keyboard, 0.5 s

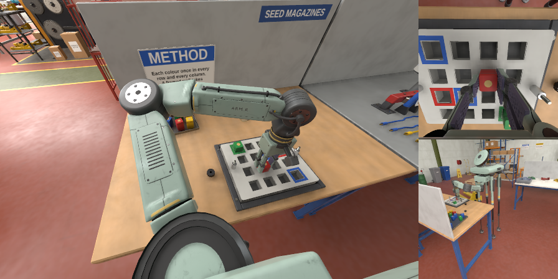R 203 439 279, 0 100 0, -97 0 -24, 33. Base. Camera 498, 0 74 68, 100 0 0

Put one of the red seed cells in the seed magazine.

> d1 f3 z10
